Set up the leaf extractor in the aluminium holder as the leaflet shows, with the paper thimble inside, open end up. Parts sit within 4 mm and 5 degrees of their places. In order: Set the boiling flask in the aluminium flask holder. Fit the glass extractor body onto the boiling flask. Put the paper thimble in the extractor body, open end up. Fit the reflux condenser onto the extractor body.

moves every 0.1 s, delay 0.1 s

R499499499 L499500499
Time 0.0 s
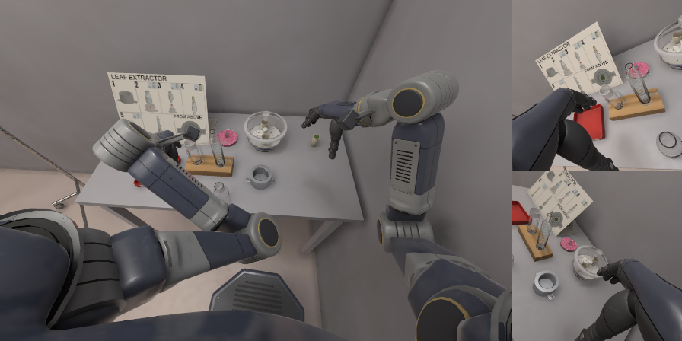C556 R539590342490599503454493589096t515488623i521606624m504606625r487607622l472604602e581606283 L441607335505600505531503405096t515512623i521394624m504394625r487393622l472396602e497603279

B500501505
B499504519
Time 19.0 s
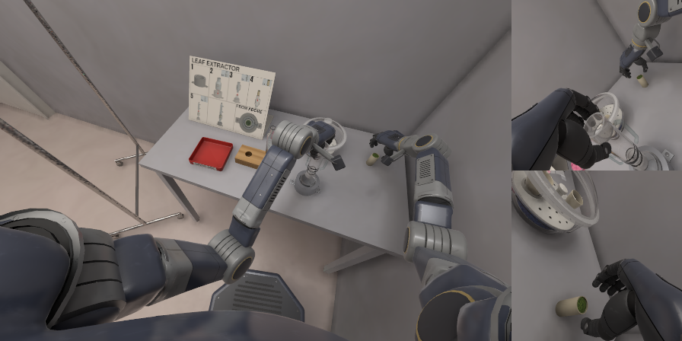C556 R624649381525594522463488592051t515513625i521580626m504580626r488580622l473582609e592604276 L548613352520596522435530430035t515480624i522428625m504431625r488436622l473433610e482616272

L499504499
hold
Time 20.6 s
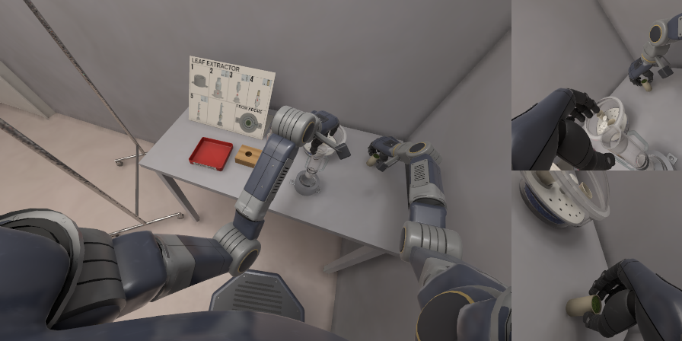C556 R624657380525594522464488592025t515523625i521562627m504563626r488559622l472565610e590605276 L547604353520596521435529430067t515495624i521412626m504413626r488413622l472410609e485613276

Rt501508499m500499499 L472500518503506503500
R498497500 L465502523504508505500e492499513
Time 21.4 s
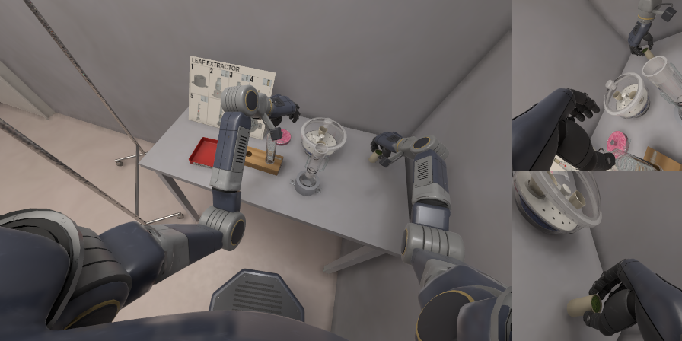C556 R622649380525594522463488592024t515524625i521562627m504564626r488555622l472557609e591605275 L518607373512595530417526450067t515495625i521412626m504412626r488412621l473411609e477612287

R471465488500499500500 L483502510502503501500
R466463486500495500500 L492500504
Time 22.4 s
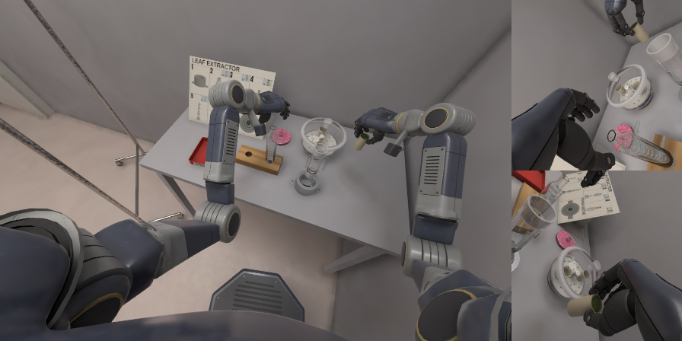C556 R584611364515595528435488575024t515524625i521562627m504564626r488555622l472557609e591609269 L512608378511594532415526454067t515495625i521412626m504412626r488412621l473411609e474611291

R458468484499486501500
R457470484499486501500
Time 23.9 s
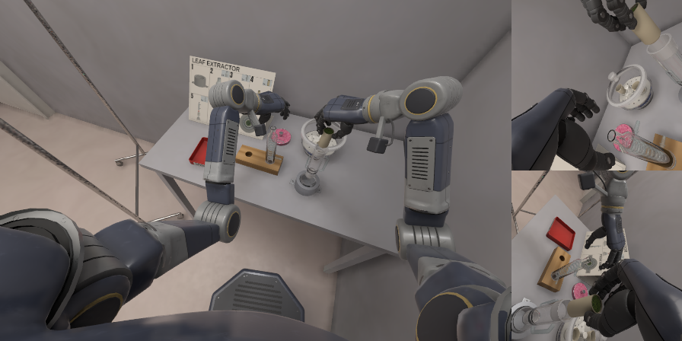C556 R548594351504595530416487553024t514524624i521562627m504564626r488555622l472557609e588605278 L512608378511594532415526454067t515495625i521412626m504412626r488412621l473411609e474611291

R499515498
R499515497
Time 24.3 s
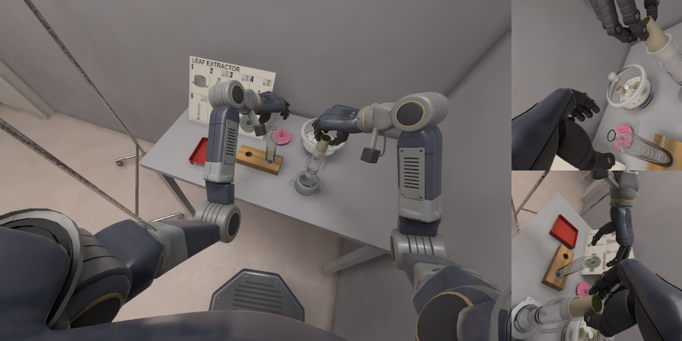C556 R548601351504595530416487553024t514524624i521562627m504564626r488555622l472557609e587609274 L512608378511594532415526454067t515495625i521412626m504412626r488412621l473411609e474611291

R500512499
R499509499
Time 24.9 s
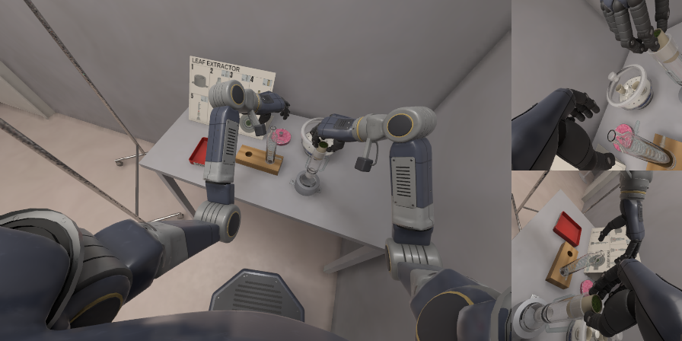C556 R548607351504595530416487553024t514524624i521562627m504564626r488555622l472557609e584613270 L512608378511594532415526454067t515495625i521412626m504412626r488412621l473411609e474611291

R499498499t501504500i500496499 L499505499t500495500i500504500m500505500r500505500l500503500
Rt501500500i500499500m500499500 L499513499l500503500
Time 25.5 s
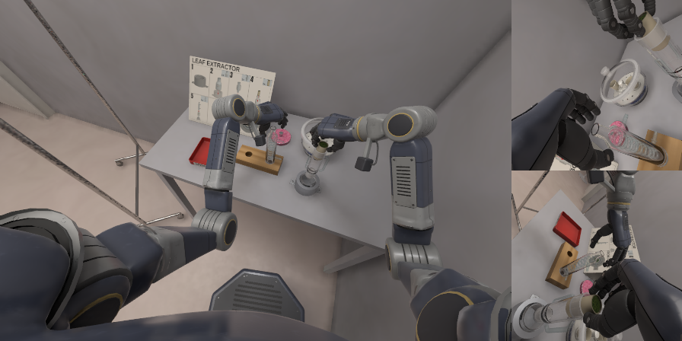C556 R548607351504595530416487553028t514522625i521564627m504566626r488557622l472559609e585613270 L512619378511594532415526454055t515489625i521418626m504419626r488419621l473416609e472615287

R499490499t500487500i500519499m500514500r500522500l500521500 L500523499t500496500i500505500m500506500r500505500l500506500
R500485499t501487500i500518499m500514500r500520500l500519501 L500515499t500496500i500505500m500506500r500505500l500506500
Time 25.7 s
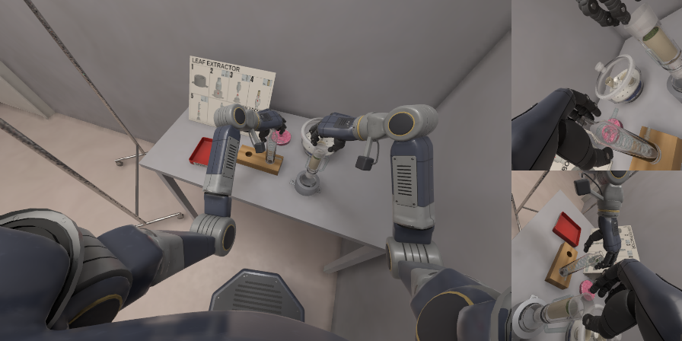C556 R548606351504595530416487553038t514518625i521570627m504571626r488564622l473565610e585612271 L512625378512594532415526454050t515486625i521421626m504422626r488422621l472417609e471616285

R501483499t501494500m500511500l500515500 L499507499t500496500i500506500m500506500r500505500l500506500
R504484500i500504499r500508499l500508499 Lt500496500i500506500m500506500r500505500l500506500
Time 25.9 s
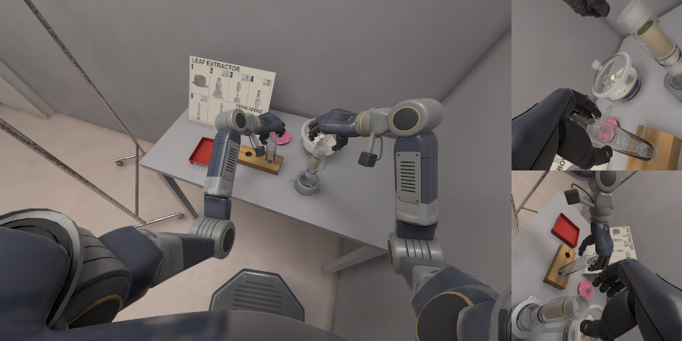C556 R548602351504595530416487553058t514509625i521583626m504581626r488579622l472580610e586611273 L512628378511594532415526454044t515484625i521424626m504427626r488425621l473421609e471617283

R515489503500501500500l500505499 Lt500496500i500506500m500506500r500505500l500506500
R527494506501503499500 Lt500496500i500506500m500506500r500505500l500506500
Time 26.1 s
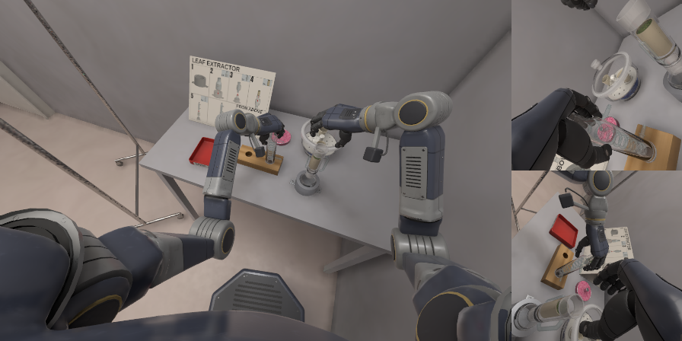C556 R550599351504595530416487553060t515509625i521585626m504584626r488583622l473584610e587609275 L512628378512594532415526454038t515482625i521428626m504430626r488428621l472425609e471618283

R538497508502505499500r500501500l500502500 Lt500500499i500506500m500500499r500505500l500505500
R545500510502507498500 Lt500489498i499505498m500503498r500506500l500507500
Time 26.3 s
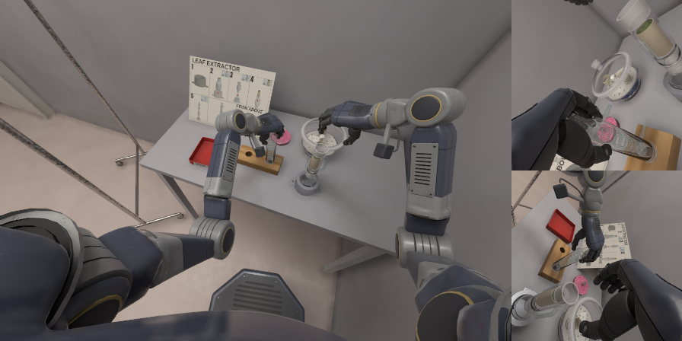C556 R557598353506595531417487555060t515509625i521585625m504584626r488584621l472586609e589608275 L512628378512594532415526454036t515482625i521430626m504431626r488431621l472429609e471618283

R546501510502507498500e513494494 Lt501477495i499509497m501505498
R542502509501506498500 L499499500t502476495i499509497m501506498l500503500
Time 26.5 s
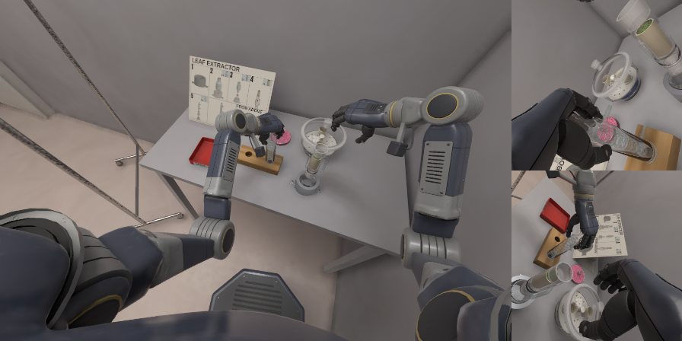C556 R568598356509594532420487559060t515509625i521585625m504584626r488585621l472587609e591607273 L512628378511594532415526454035t515482624i521431625m504431625r488435621l472433609e471618283

R532501506501504499500 L499498500t502479496
R520500504 L499495499501500500500i500511498m500508498r500501500l500501500
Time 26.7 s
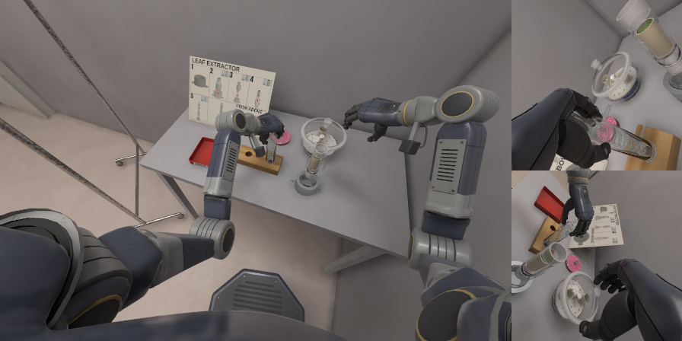C556 R577599358511594532423488562060t515509625i521585625m504584626r488585621l472587609e594605272 L512628378511594532415526454034t515480624i521430625m504431625r488436621l472434609e470617283

R509499501 L499488499
R501499499 L499482499
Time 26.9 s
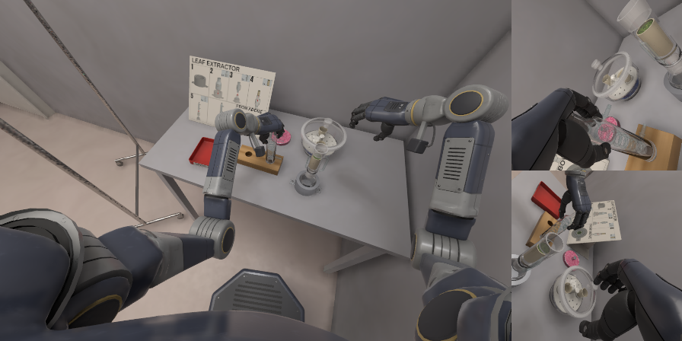C556 R581599359511594532423487563060t515509625i521585625m504584626r488585621l472587609e595605272 L512627378511594532415526454034t515480624i521430626m504431626r488437621l472435609e470617283

L500478498t502479495i499512497
L502475497
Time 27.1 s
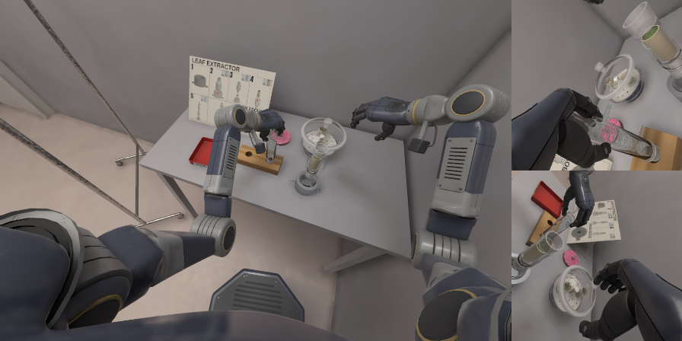C556 R581599359511594532423487563060t515509625i521585625m504584626r488585621l472587609e595605272 L512623378511594533415526454034t515480624i522431626m504431626r488437621l472435609e471617284

L508468494t502476494i499514496m500509497
L514461490t502473493i499515496
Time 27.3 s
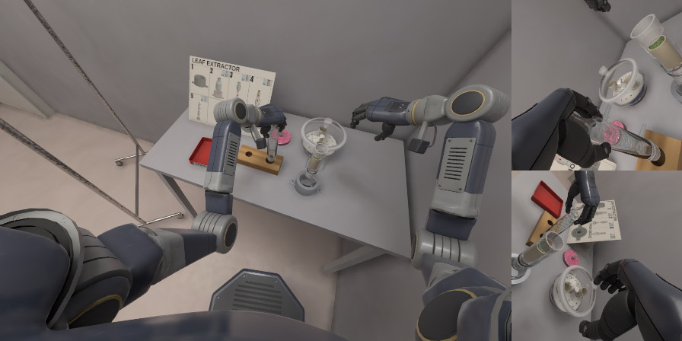C556 R581599359511594532423488563060t515509625i521585625m504584626r488585621l472587609e595605272 L513617377511594533415526454034t515480624i521431626m504431626r488437621l472435609e472615286

L519456487t503472492m501510497
L521453485499499501500i499516496
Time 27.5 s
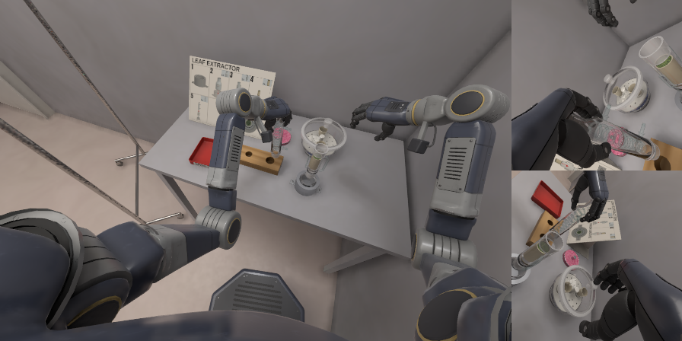C556 R581599358511594532423488563060t515509625i521585625m504584626r488585621l472587609e595605272 L517608375511594533415526454033t515479624i521431626m503431626r488437621l472435609e475613288

L522452484e523478513
L523453483e524476511
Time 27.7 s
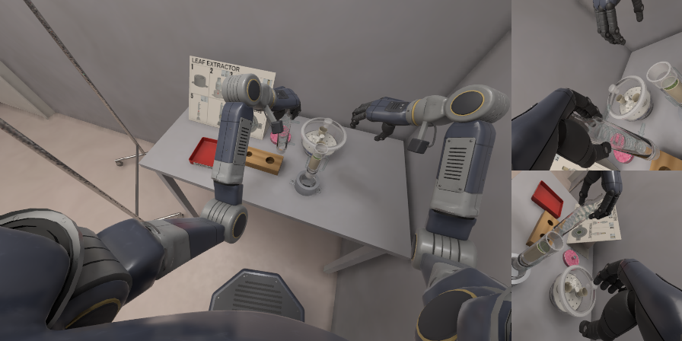C556 R581599358511594532423488563060t515509625i521585625m504584626r488585621l472587609e595605272 L522598372510594532415525453033t516479624i521430626m504431626r488437621l472435609e478609291

R499499499 L524454482
L524455481500499501500
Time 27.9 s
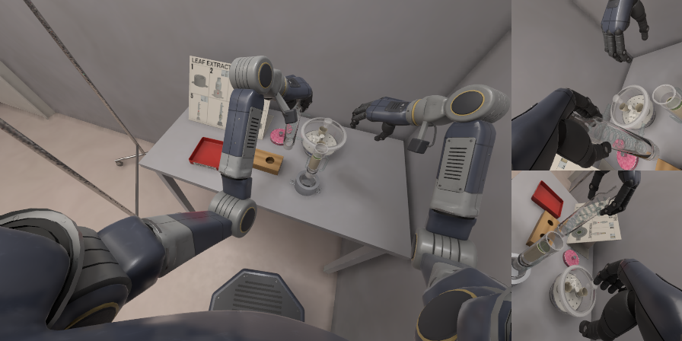C556 R581599358511594532423488563060t515509625i521585625m504584626r488585621l472587609e595605272 L527588368510594532415525453033t516479624i521430626m504431626r488437621l472435609e484604293

L525459479499499501500
L527462477
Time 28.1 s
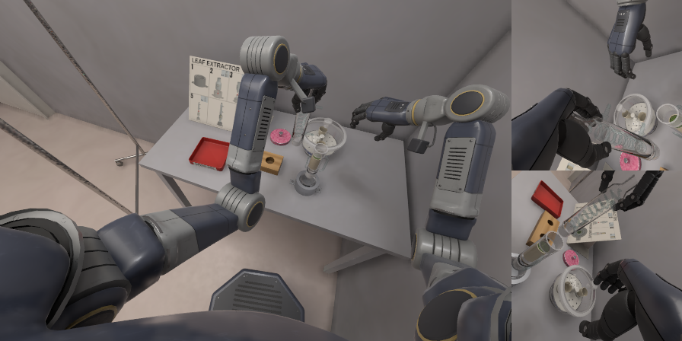C556 R581599359511594532423488563060t515509625i521585625m504584626r488585621l472587609e595605272 L533578364509594532415524452033t516479624i521430626m504431626r488437621l472435609e488599295

L526469477
L524476477
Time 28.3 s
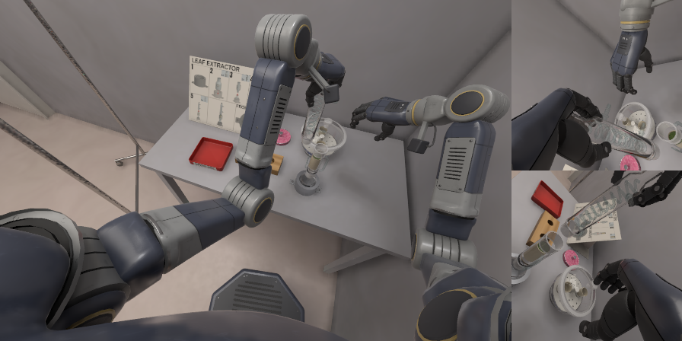C556 R581599359511594532423488563060t515509625i521585625m504584626r488585621l472587609e595605272 L540570359509595531415524452033t516479624i521430626m504431626r488437621l472435609e493593296

L519485480
L514493484
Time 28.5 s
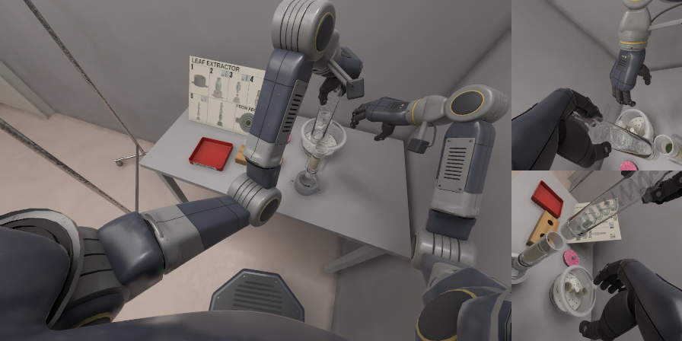C556 R581599359511594532423488563060t515509625i521585625m504584626r488585621l472587609e595605272 L545566355509595531415523452033t516479624i521430626m504431626r488437621l472435609e496589296

L508499489t501473492i499516495
L503502494
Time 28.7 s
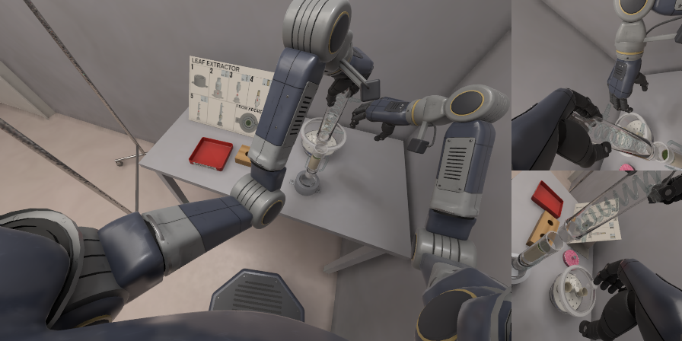C556 R580599359511594532423488563060t515509625i521585625m504584626r488585621l472587609e595605272 L548566352509595531415523452033t516479624i521430626m504431626r488437621l472435609e498588295

L500504497
L499504498
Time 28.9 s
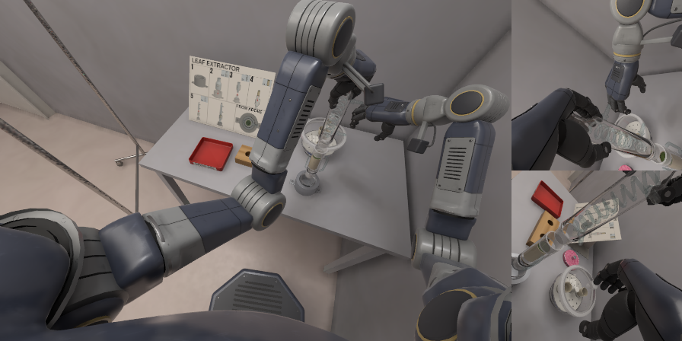C556 R580599359511594532423488563060t515509625i521585625m504584626r488585621l472587609e595605272 L549566351509595531415523452033t516479624i521431626m504431626r488437621l472435609e498589294

hold
hold
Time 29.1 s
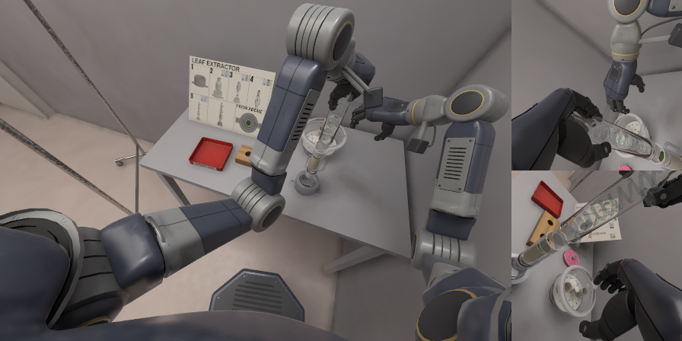C556 R580599359511594532423488563060t515509625i521585625m504584626r488585621l472587609e595605272 L549567351509595531415523452033t516479624i521431626m504431626r488437621l472435609e498590293

hold
L498502499500499500500
L497505500
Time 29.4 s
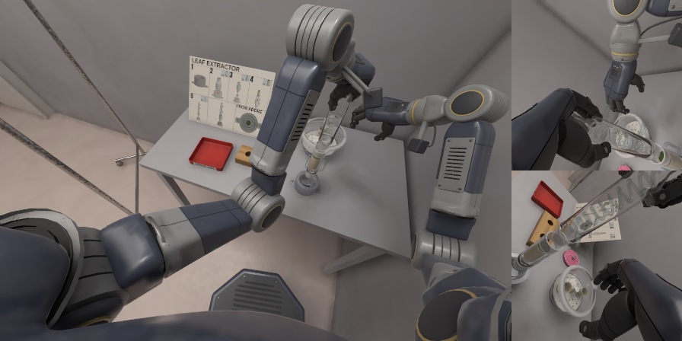C556 R581599359511594532423488563060t515509625i521585625m504584626r488585621l472587609e595605272 L549567351509595531415524452033t516479624i521431626m504431626r488437621l472435609e498590293

L497508499
L497510499
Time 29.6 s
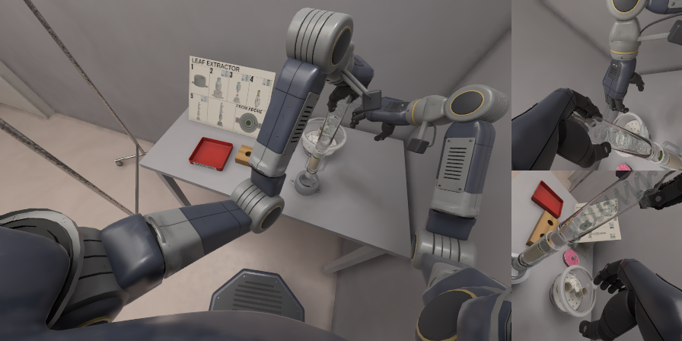C556 R581599359511594532423488563060t515509625i521585625m504584626r488585621l472587609e595605272 L548569351508595531416523451033t516479624i521431626m504431626r488437621l472435609e497591293

L498507499
hold
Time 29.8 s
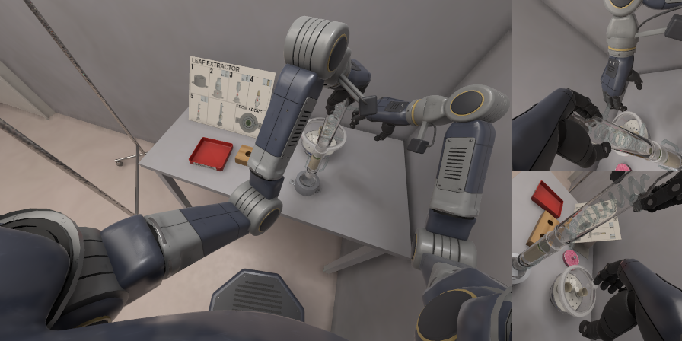C556 R581599359511594532423488563060t515509625i521585625m504584626r488585621l472587609e595605272 L548571351508595531416523451033t516479624i521431626m504431626r488437621l472435609e496593292

hold
L500504498
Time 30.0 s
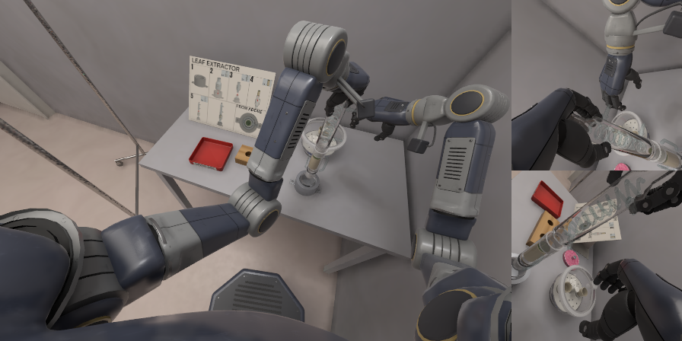C556 R581599359511594532423488563060t515509625i521585625m504584626r488585621l472587609e595605272 L548572351508595531416523451033t516479624i521431626m504431626r488437621l472435609e496593292

L501510498501499501500
L500511498
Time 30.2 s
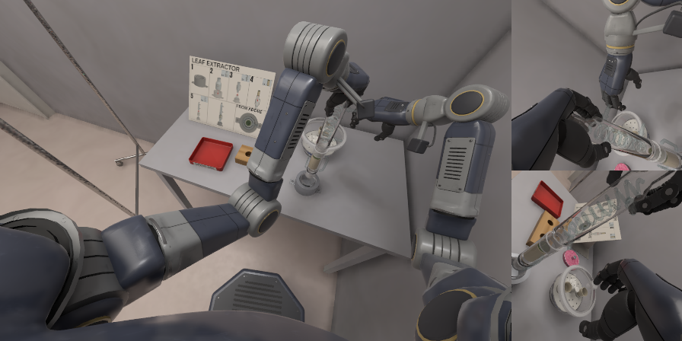C556 R581599359511594532423488563060t515509625i521585625m504584626r488585621l472587609e595605272 L548573351508595531416523451033t515479624i521431626m504431626r488437621l472435609e496594292

L499508498
hold
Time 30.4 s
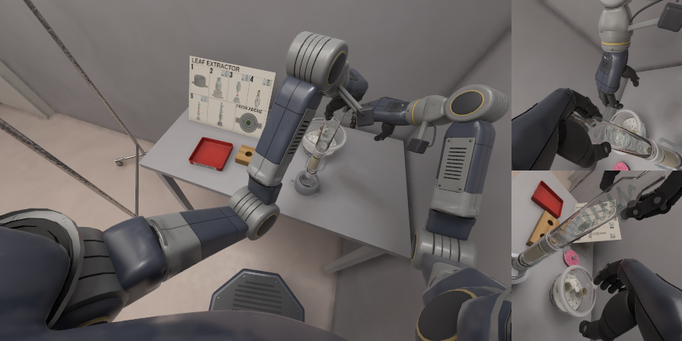C556 R581599359511594532423488563060t515509625i521585625m504584626r488585621l472587609e595605272 L549576351507595532416523451033t516479624i521431626m504431626r488437621l472435609e495596291

hold
hold
